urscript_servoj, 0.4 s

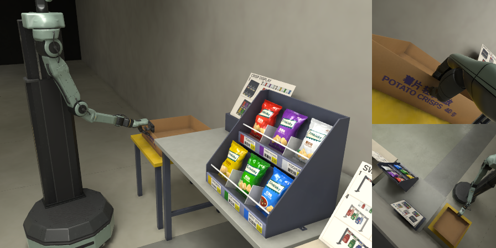R joints -106 14 54 -87 -25 99, -13 645 658, 8 52 -85, 19 83 53, 7, tips 16 41 147, 26 67 149, 5 67 149, -14 52 68. Torso joints 620. Base. Camera 2127 -398 1562, -80 51 -33, 54 84 -1
servoj([-1.8429, 0.2392, 0.9494, -1.5148, -0.4379, 1.7237])
rq_move(240)
set_thumb([0.016, 0.041, 0.147])
set_index([0.026, 0.067, 0.149])
set_middle([0.005, 0.067, 0.149])
set_ring([-0.014, 0.052, 0.068])
set_torso([0.620])
set_base([0.000, 0.000, 0.0000])

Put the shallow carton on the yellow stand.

servoj([-1.8687, 0.1044, 1.3283, -1.0768, -0.5291, 1.2369])
rq_move(163)
set_thumb([0.019, 0.024, 0.148])
set_index([0.030, 0.088, 0.150])
set_middle([0.008, 0.087, 0.150])
set_ring([-0.014, 0.049, 0.078])
set_base([0.000, 0.000, 0.0005])
